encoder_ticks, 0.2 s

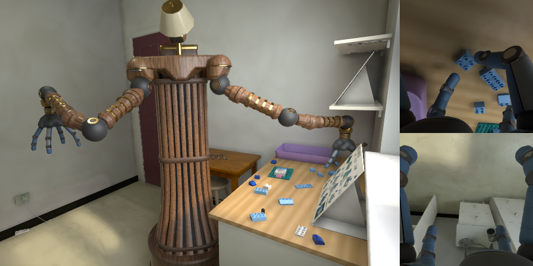R joints 17 64 75 123 -75 -115 -144, 230 -699 287, 0 0 -100, 98 17 0, 195, tips 0 -110 179, 109 0 179, 0 109 179, -109 0 179. L joints 58 62 69 49 -56 -86 94, 207 1007 48, 0 0 -100, 96 30 0, 43, tips 0 32 179, 146 0 157, 0 -31 179, -142 0 161. Torso joints 369. Base. Camera 1487 -11 566, -98 8 -20, 9 100 -4
2243,2782,2907,3450,1197,736,414,195,0,-110,179,109,0,179,0,109,179,-109,0,179,2703,2749,2838,2608,1416,1073,3120,43,0,32,179,146,0,157,0,-31,179,-142,0,161,369,0,0,2048

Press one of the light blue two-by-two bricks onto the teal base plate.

2243,2782,2906,3450,1197,736,414,195,0,-110,179,109,0,179,0,109,179,-109,0,179,2703,2747,2838,2607,1417,1075,3121,44,0,32,179,146,0,158,0,-32,179,-146,0,158,369,0,0,2048
